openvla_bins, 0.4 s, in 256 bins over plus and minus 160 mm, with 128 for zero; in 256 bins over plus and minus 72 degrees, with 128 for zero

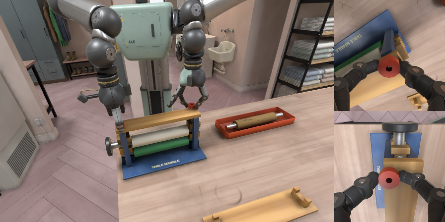R -159 45 585, 6 85 52, -34 -48 81, 22, tips 0 -22 144, 23 85 142, 0 19 146, -23 85 141. L 97 -25 677, 5 86 52, 94 14 -32, 21, tips 0 20 144, 23 -85 142, 0 -19 145, -23 -84 143. Base. Camera 544, -5 -85 -52

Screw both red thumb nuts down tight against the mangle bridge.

129 128 128 133 200 173 16 128 128 128 128 126 129 128 128 128 128 124 130 128 128 129 132 200 172 14 128 128 128 128 131 130 128 128 128 128 128 128 128 128 128
